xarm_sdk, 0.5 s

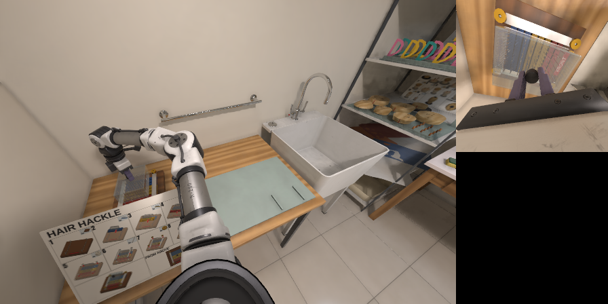R 784 353 921, 0 1 -100, -77 -64 0, 25. Base. Camera 253 -15 1474, 74 -14 -66, -18 -98 0
arm.set_servo_cartesian([784.0, 353.0, 921.1, -179.9, 0.3, -50.0])
arm.set_gripper_position(191)
base.move(0.0, 0.0, 0.0)

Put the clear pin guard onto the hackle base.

arm.set_servo_cartesian([784.0, 353.0, 886.1, -179.9, 0.4, -50.0])
arm.set_gripper_position(0)
